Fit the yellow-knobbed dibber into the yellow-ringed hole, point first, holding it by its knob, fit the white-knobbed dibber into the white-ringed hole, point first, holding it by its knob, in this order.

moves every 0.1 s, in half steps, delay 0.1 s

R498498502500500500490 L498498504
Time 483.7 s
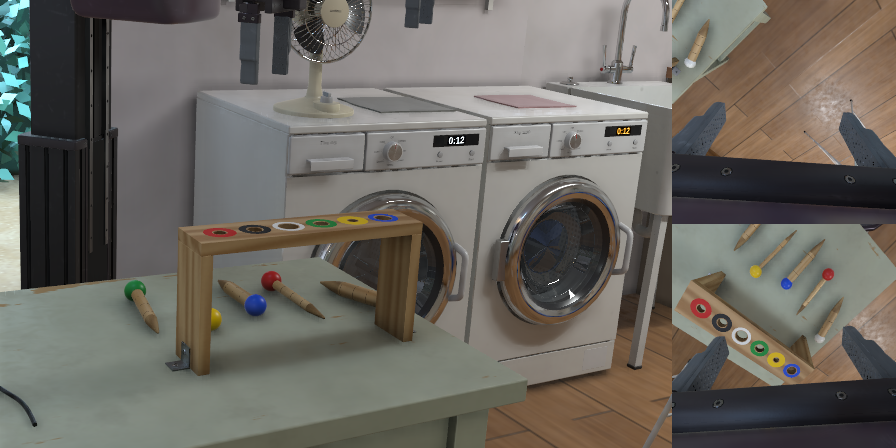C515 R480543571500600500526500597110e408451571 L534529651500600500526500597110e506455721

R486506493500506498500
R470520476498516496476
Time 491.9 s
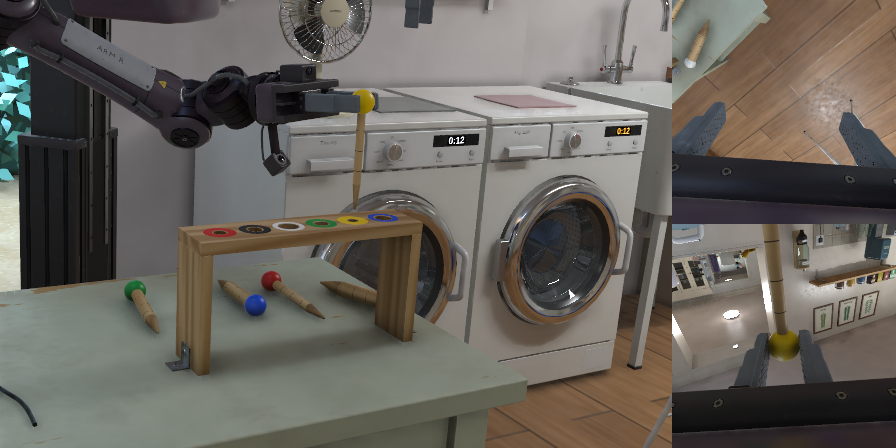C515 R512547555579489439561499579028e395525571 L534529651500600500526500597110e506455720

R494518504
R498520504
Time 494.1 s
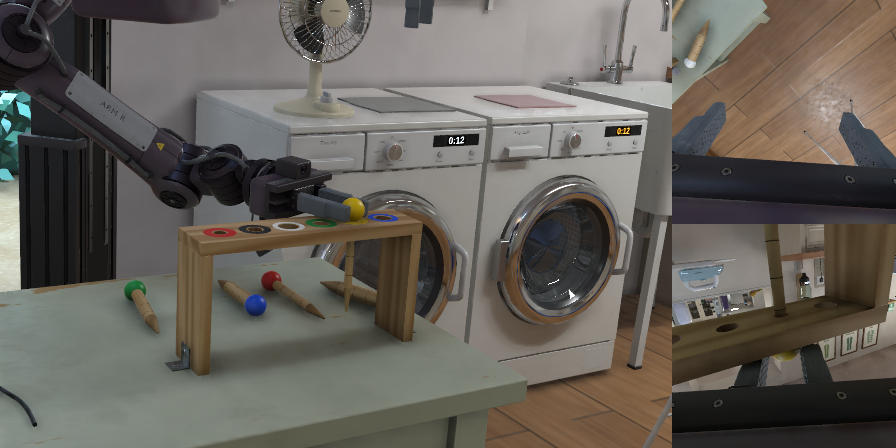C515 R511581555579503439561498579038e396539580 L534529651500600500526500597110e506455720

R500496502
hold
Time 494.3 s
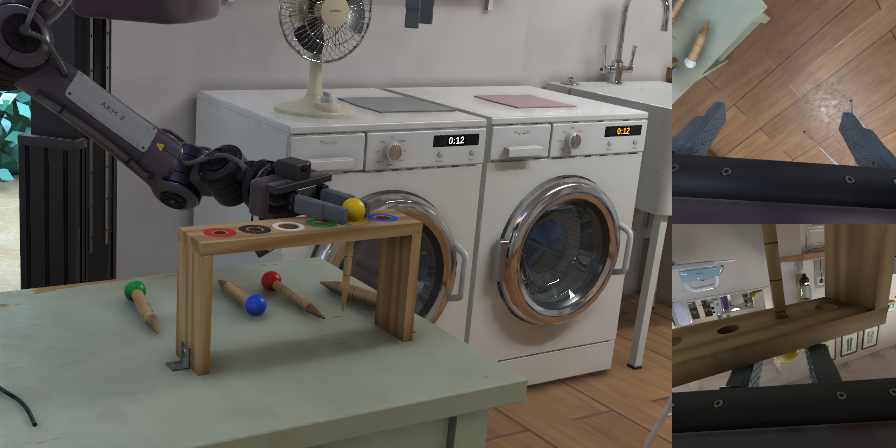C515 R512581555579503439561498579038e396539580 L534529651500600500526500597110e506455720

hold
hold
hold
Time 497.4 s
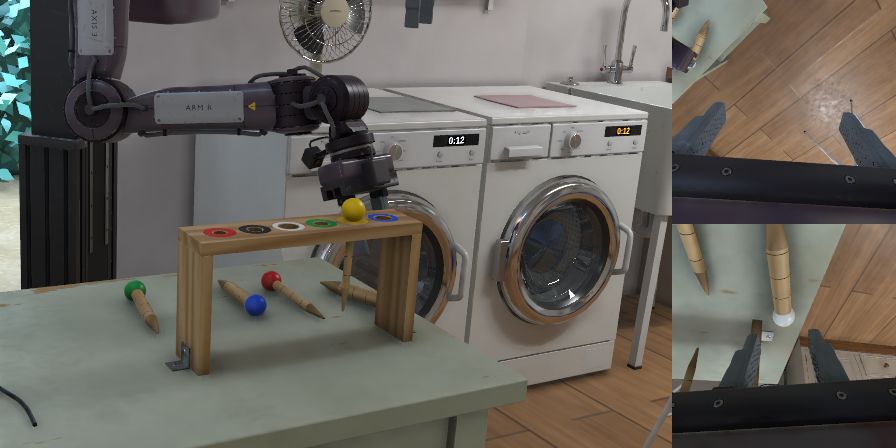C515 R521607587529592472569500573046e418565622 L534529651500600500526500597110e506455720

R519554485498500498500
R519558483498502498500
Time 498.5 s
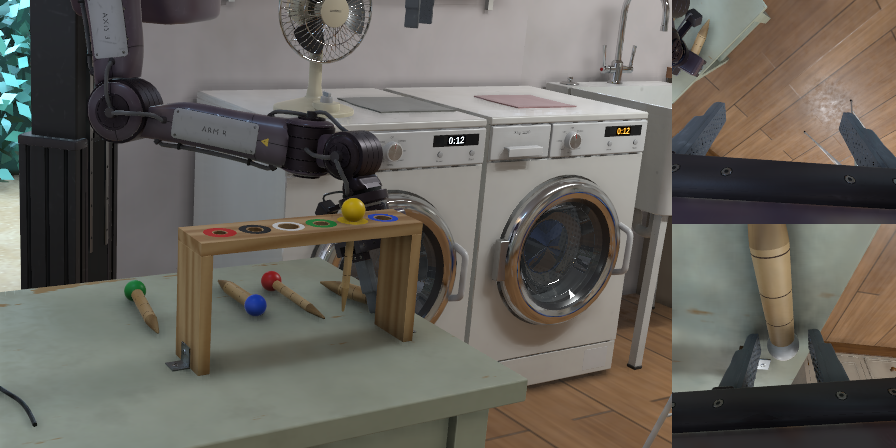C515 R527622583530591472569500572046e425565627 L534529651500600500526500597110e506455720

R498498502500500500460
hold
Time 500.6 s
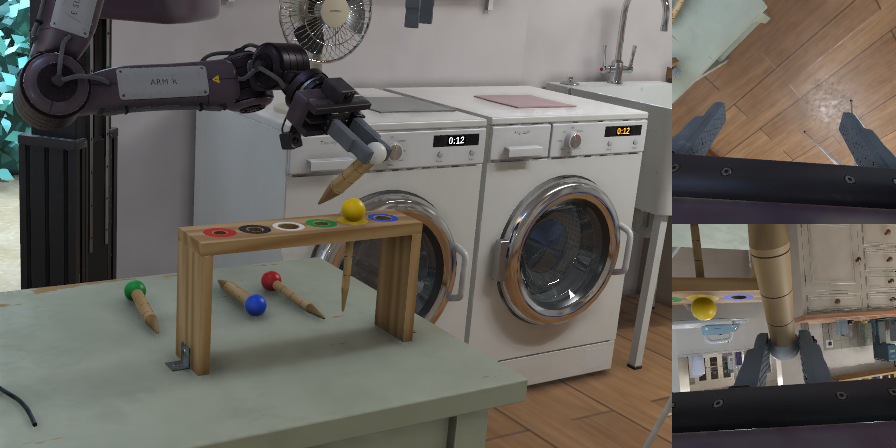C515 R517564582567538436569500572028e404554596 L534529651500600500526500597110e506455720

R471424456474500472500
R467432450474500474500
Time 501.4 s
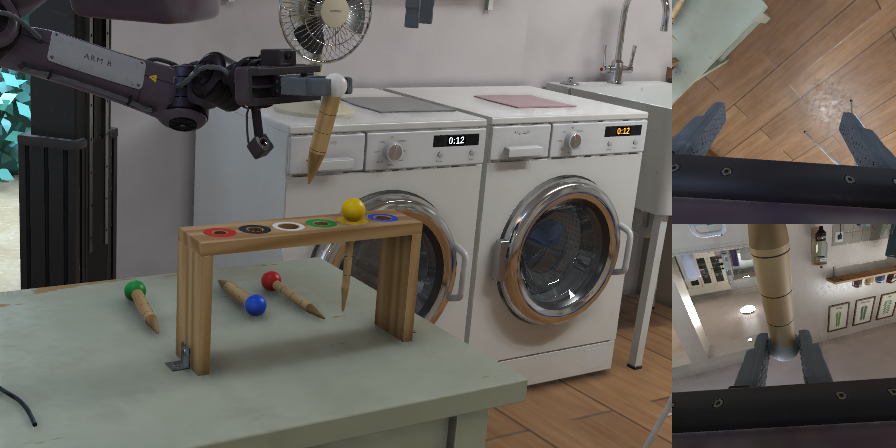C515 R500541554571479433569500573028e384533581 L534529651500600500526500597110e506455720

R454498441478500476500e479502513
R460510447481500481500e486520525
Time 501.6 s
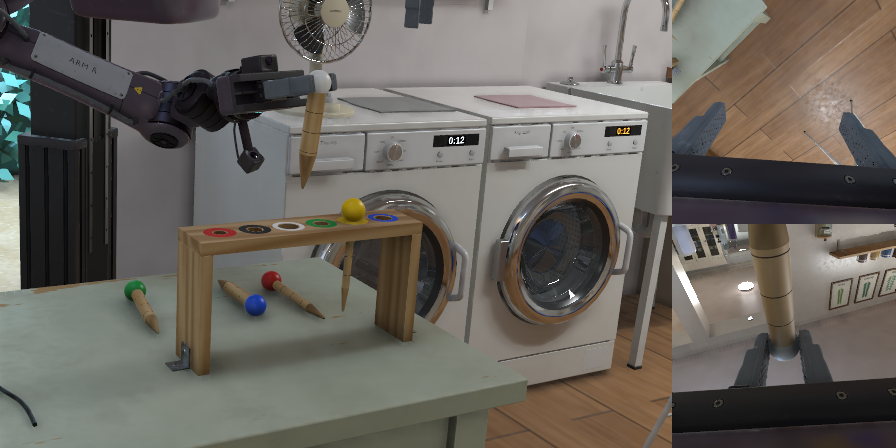C515 R495542547569467435568500573028e382533582 L534529651500600500526500597110e506455720

R472520464491500487500
R483526483
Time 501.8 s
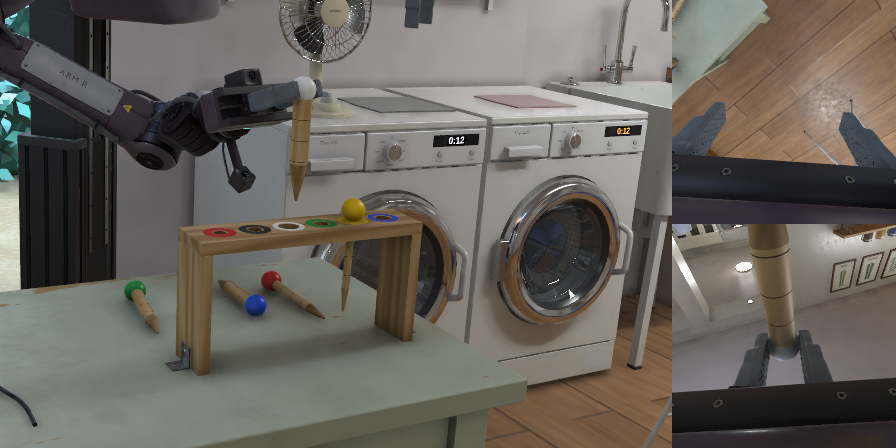C515 R493544544568464436568499573028e380535585 L534529651500600500526500597110e506455720

R492516495500502500500
hold
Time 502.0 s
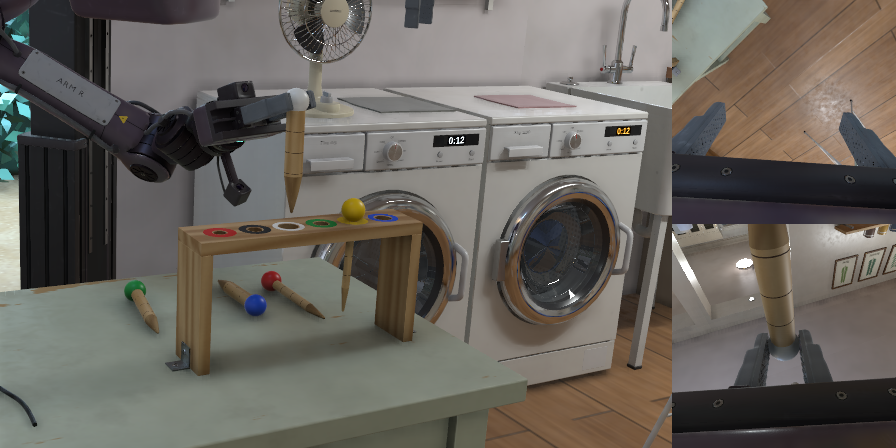C515 R492546543567463436569499573028e380536585 L534529651500600500526500597110e506455720

hold
hold
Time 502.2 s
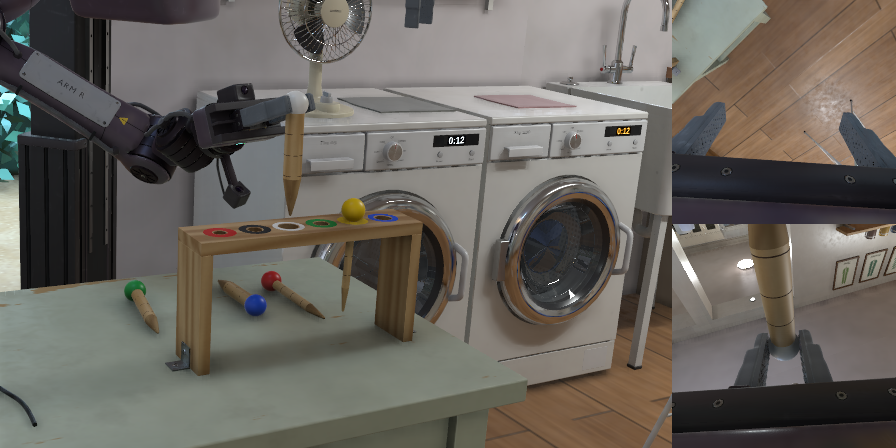C515 R492546543567464436569499573028e381536585 L534529651500600500526500597110e506455720

hold
R498504506
R498512506
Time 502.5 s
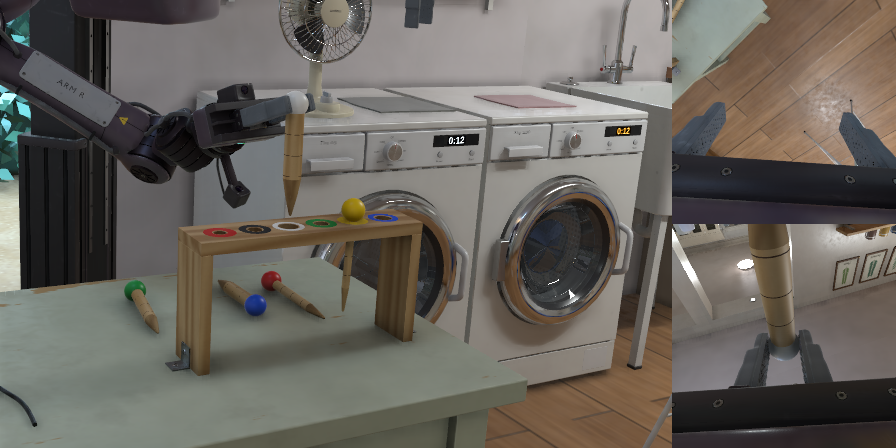C515 R492547543567464436569499573028e381537586 L534529651500600500526500597110e506455720

R498518506
R498520504
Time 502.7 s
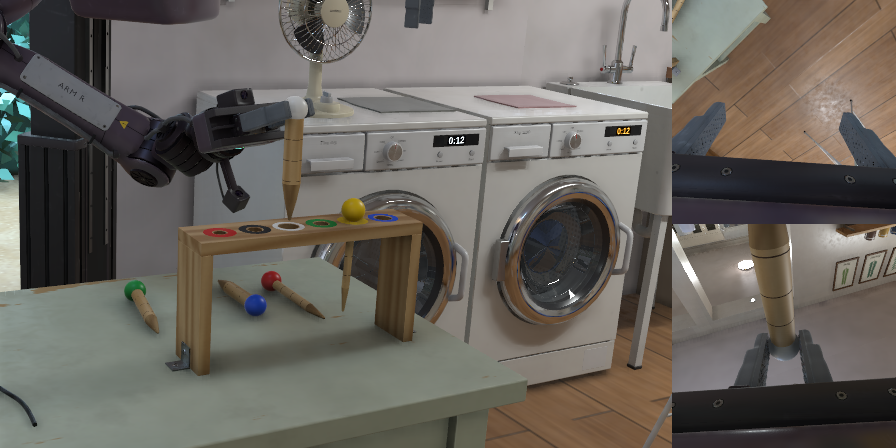C515 R492550544567464436569499573028e381538587 L534529651500600500526500597110e506455720

R498522502
R498526502
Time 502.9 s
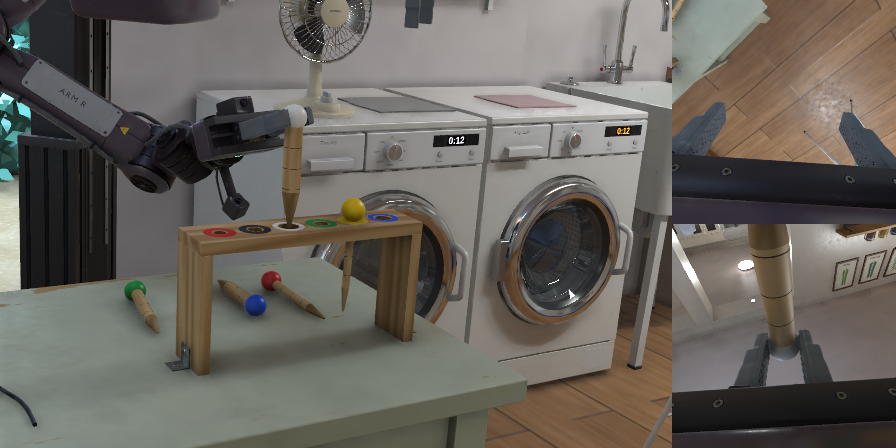C515 R492552544567464436569499573028e381539588 L534529651500600500526500597110e506455720

R498536504502500504500
R500542502507500509500
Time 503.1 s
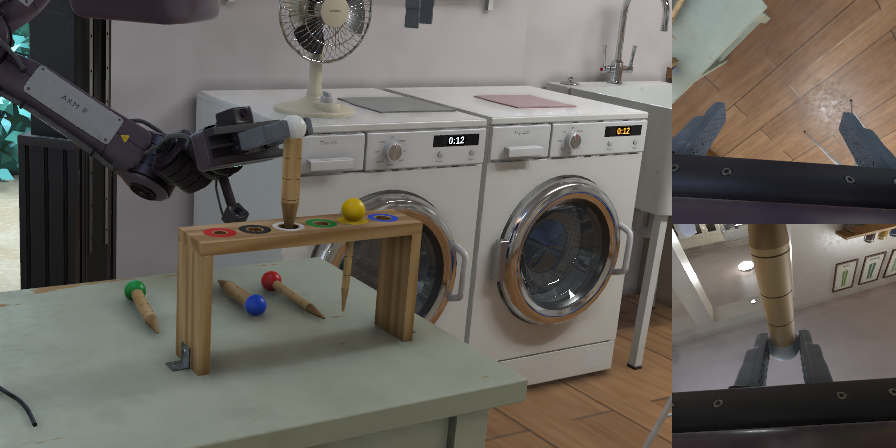C515 R492556544568465435569500573028e382541589 L534529651500600500526500597110e506455720

R500544502515500515500
R498546502521500521500
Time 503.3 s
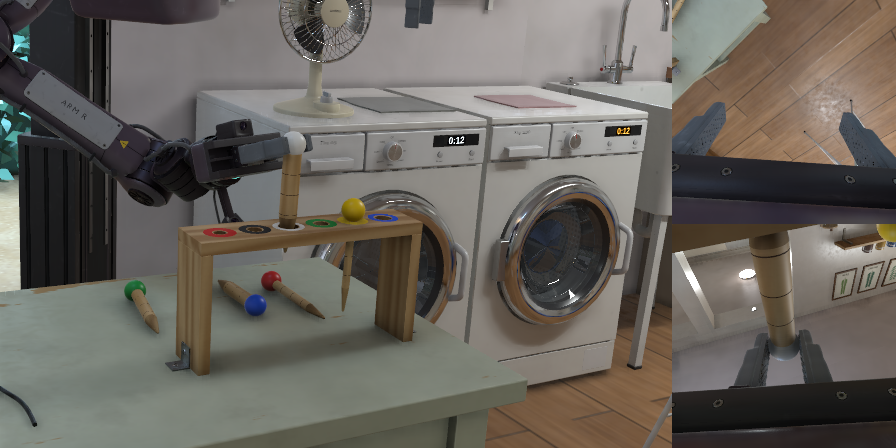C515 R492561543569472434569499572028e381541590 L534529651500600500526500597110e506455720

R498544502524500526500
R498544504524500526500
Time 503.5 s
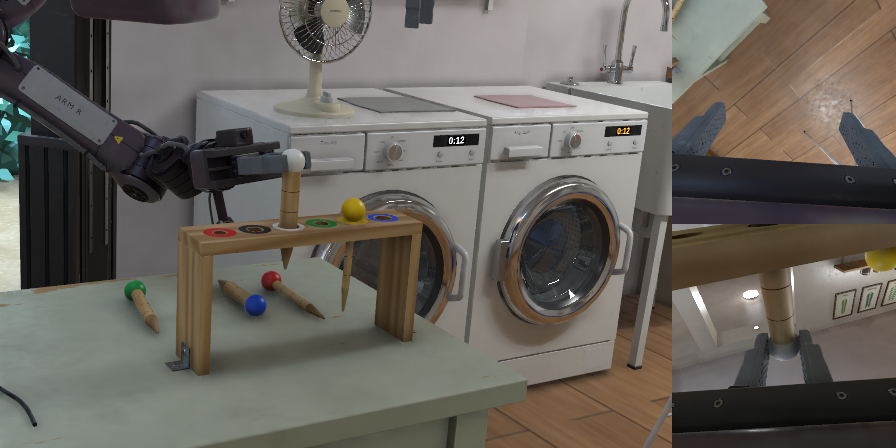C515 R492566543571485432569499572028e379538588 L534529651500600500526500597110e506455720

R498544506522500524500e493474479
R498544504519500519500
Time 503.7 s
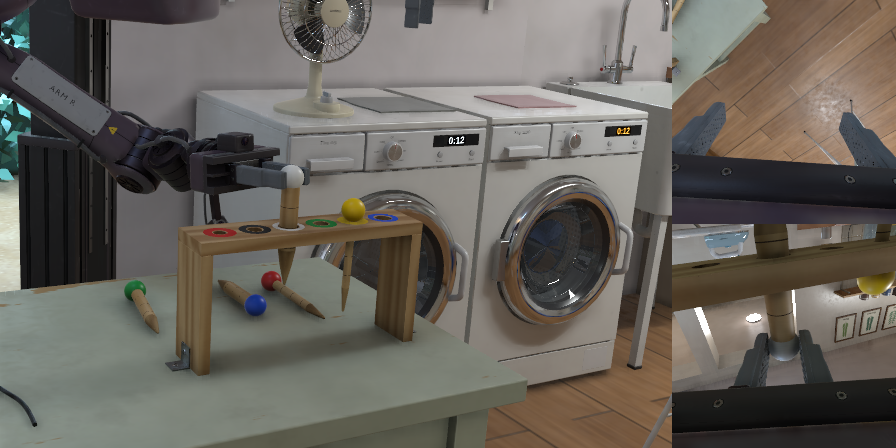C515 R492571544572497431569499572028e378535586 L534529651500600500526500597110e506455720

R500544502511500511500
R498542504506500504500
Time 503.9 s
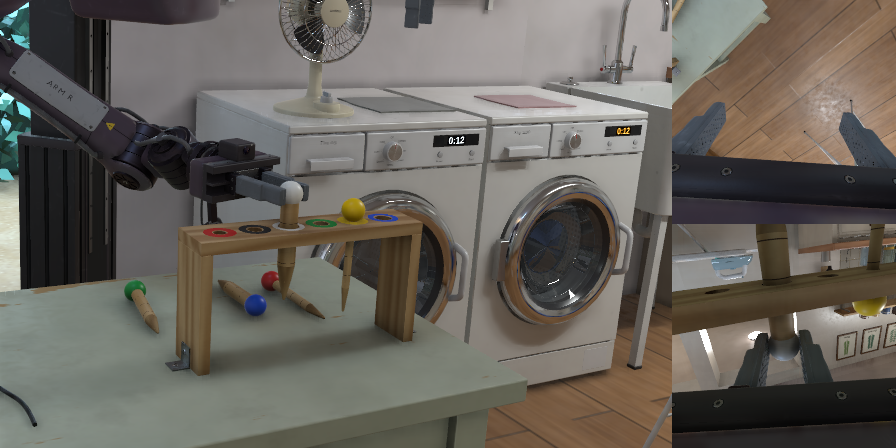C515 R492577543572504431569499572028e378535586 L534529651500600500526500597110e506455720

R498528504
R498516504
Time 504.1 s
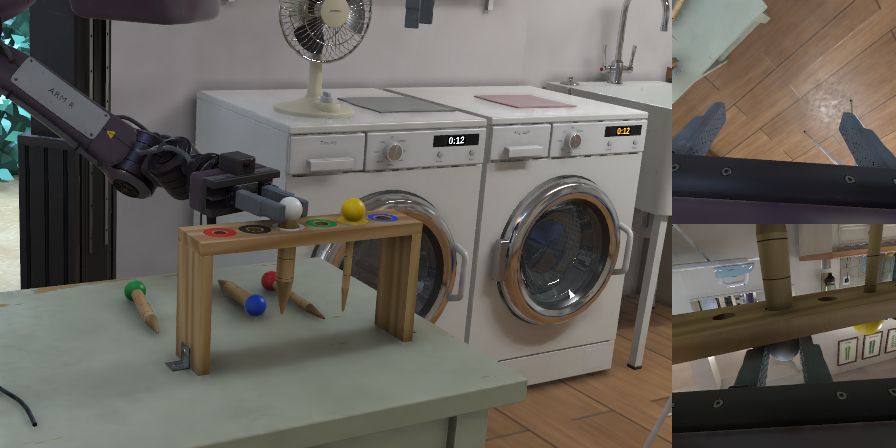C515 R492581543572505431569499572028e379537587 L534529651500600500526500597110e506455720

R498506504
hold
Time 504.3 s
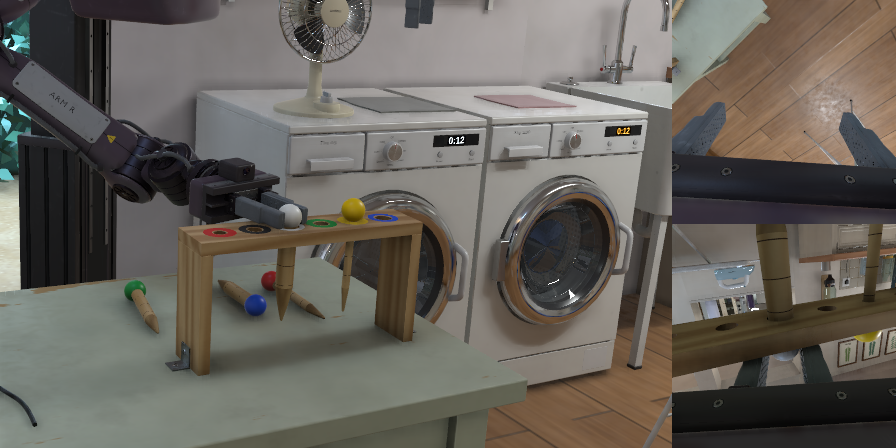C515 R492581544572505431569499572028e379538588 L534529651500600500526500597110e506455720

hold
R498498504500500500510
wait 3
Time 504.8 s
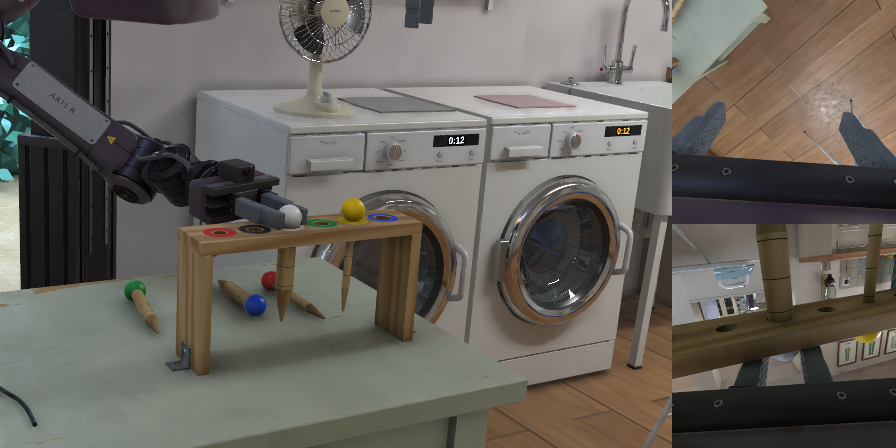C515 R492581544572505431569499572028e379538588 L534529651500600500526500597110e506455720

hold
hold
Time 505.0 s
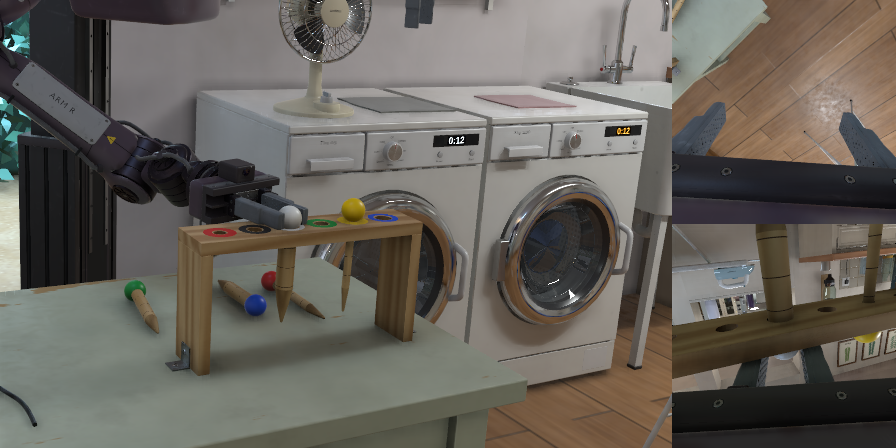C515 R492581544572505431569499572038e379538588 L534529651500600500526500597110e506455720

R496494506
R489486511
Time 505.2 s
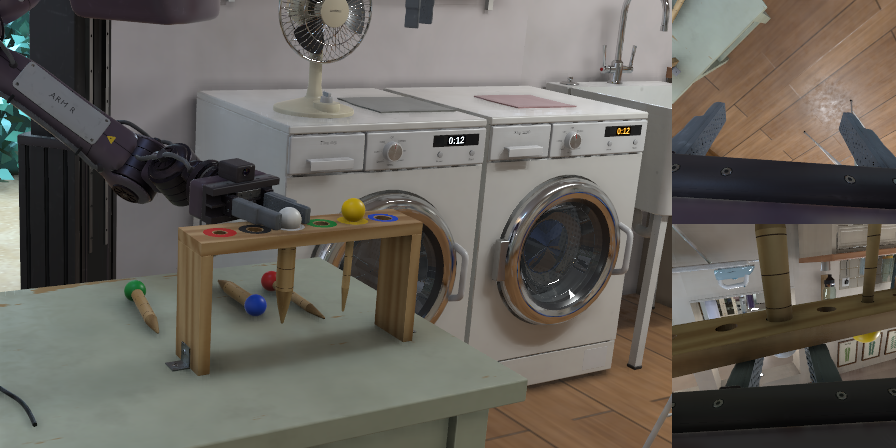C515 R492581544572505431569499572038e379537588 L534529651500600500526500597110e506455720

R481474517
R476468522
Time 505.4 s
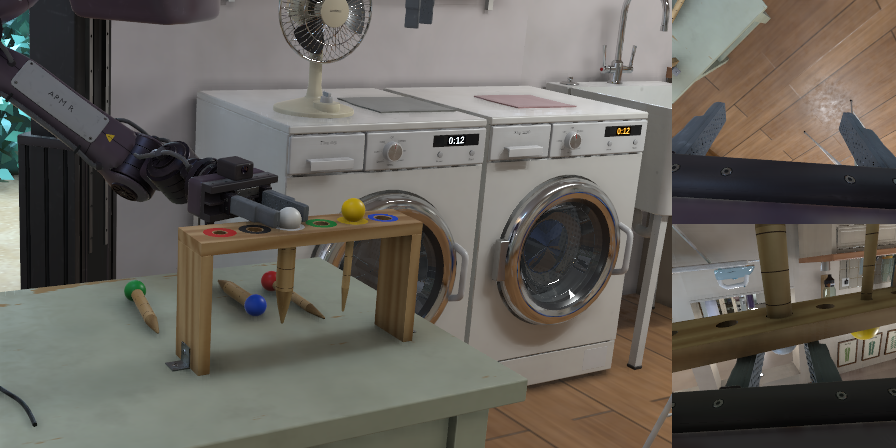C515 R491580545572505431569499572038e377535587 L534529651500600500526500597110e506455720

R472458528500500500517
R466444534e477456484
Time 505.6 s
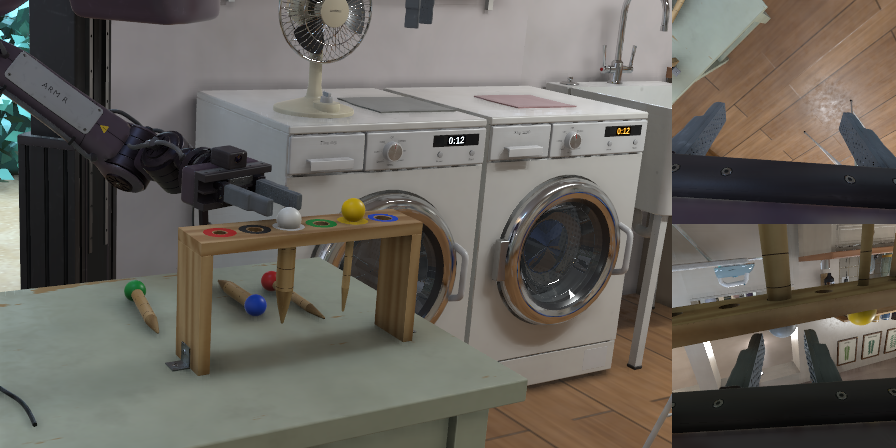C515 R488576548572505431569499572038e374532586 L534529651500600500526500597110e506455720

R463434538498500500540e477450482
R463432538498500498540e477450486
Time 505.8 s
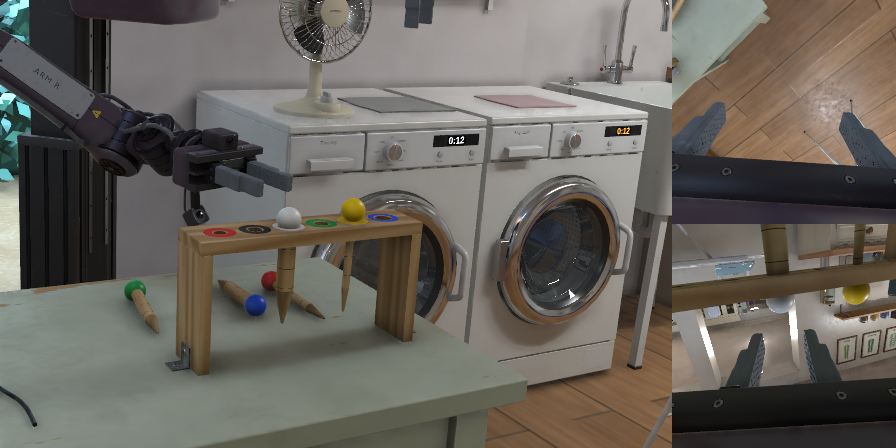C515 R484569551572506431569499572038e371526584 L534529651500600500526500597110e506455720

R468440532500500498537e481456491
R474452524e487464491
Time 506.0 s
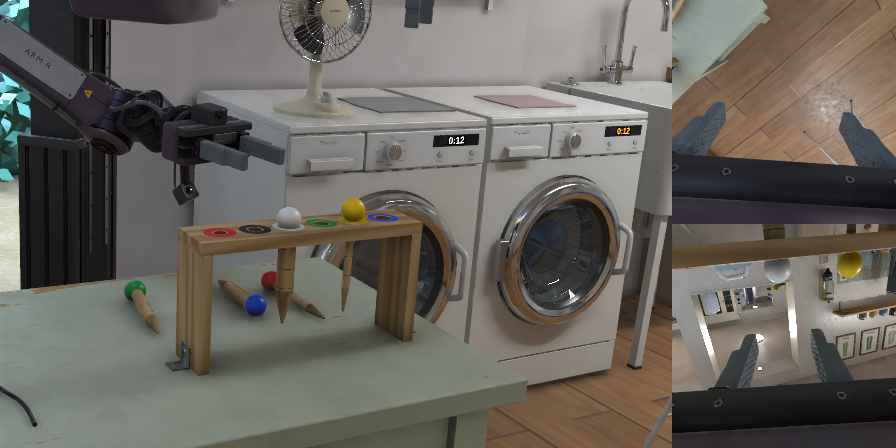C515 R480562555573505431569499573065e369520583 L534529651500600500526500597110e506455720

R483468517e496480494
Re500494498
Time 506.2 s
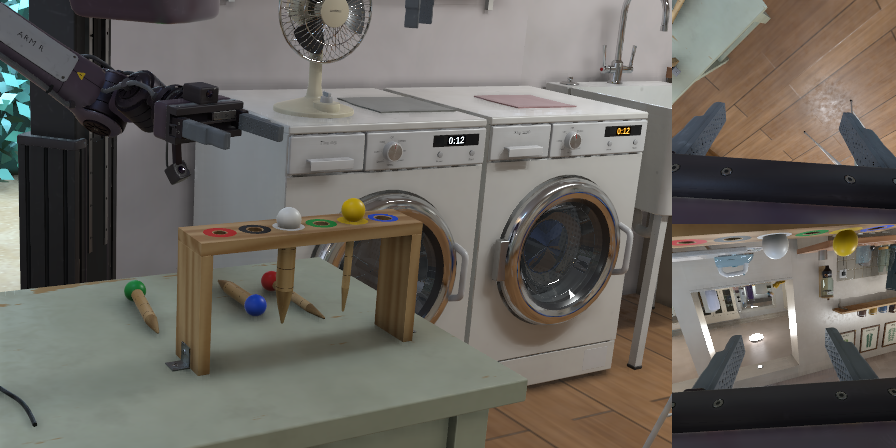C515 R477557558572505431569499573081e368517582 L534529651500600500526500597110e506455720

R498496502
hold
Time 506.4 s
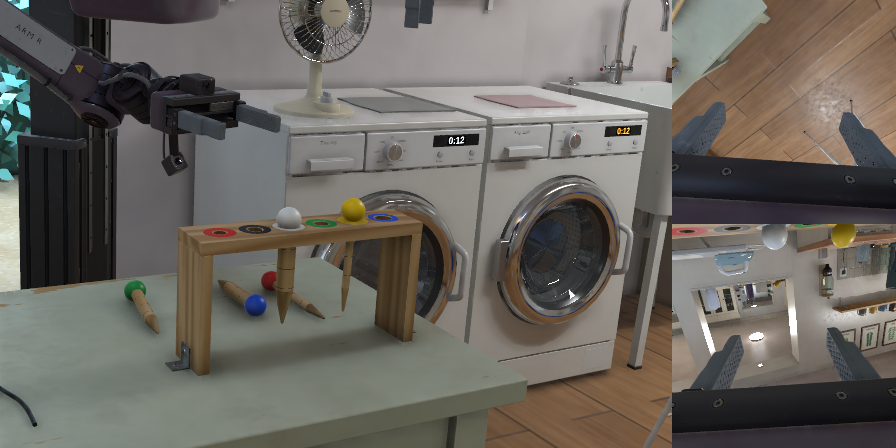C515 R477557558572505431569499572080e368517582 L534529651500600500526500597110e506455720

hold
hold
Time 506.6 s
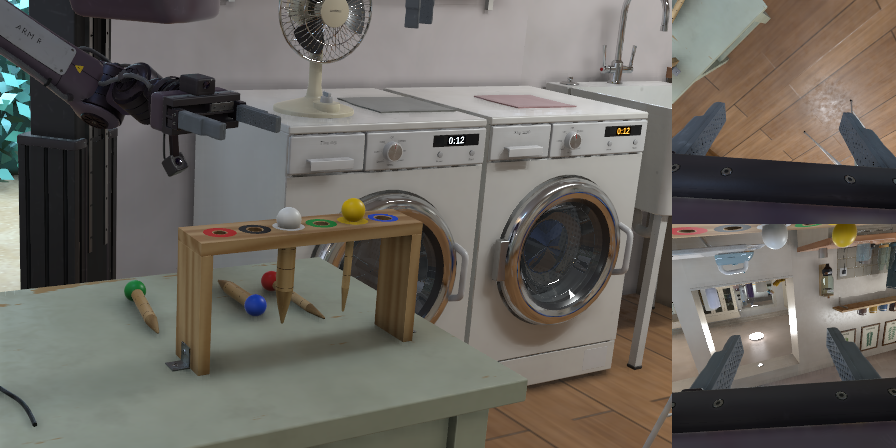C515 R477557558572505431569499572080e368517582 L534529651500600500526500597110e506455720

hold
hold
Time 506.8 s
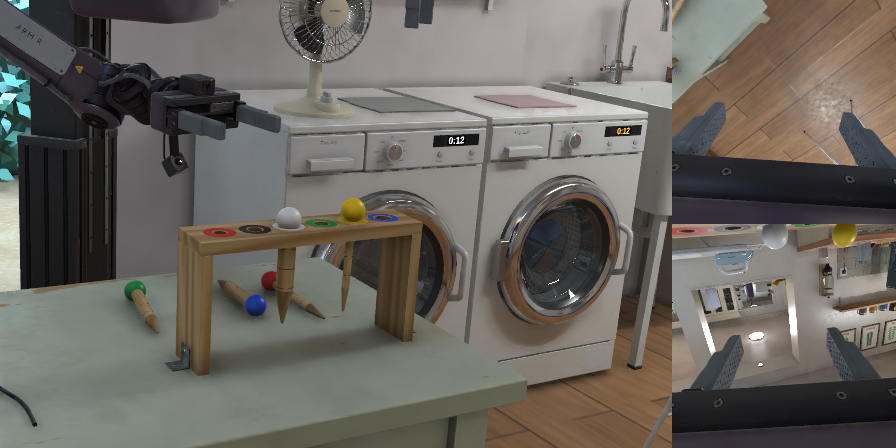C515 R477557558572505431569499572080e368517582 L534529651500600500526500597110e506455720

hold
R498498504
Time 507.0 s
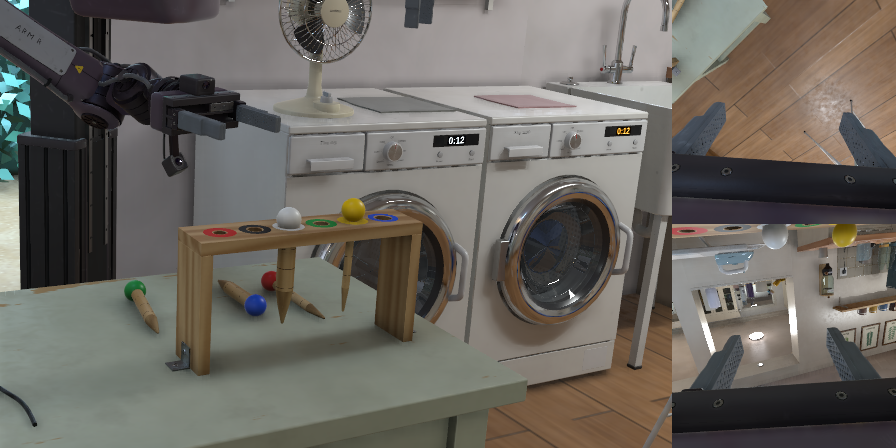C515 R477557558572505431569499572080e368517582 L534529651500600500526500597110e506455720

hold
hold
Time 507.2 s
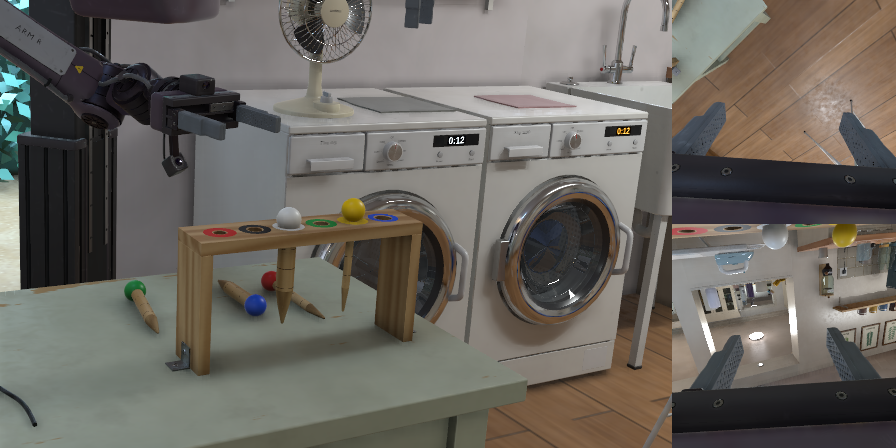C515 R477557558572505431569499572080e368517582 L534529651500600500526500597110e506455720

hold
hold
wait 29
done
